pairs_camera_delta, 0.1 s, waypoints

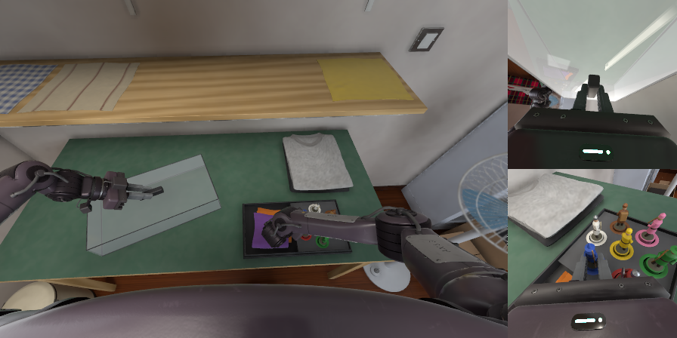R 194 190 818, 61 -10 78, 65 62 -44, 18. L -358 81 684, 65 17 74, -41 -74 53, 18. Base. Head 0 54. Camera 821, 0 -58 -82

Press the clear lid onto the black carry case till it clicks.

R: position x=+1 y=+1 z=+1 rotation rx=-0.5 ry=-0.5 rz=+0.3 grip=+13 | L: position x=+0 y=-1 z=-1 rotation rx=+0.1 ry=+0.1 rz=-0.1 grip=-18 | base forward=+0 left=-1 turn_left=+0.0 | head pan=+0.2 tilt=+0.0
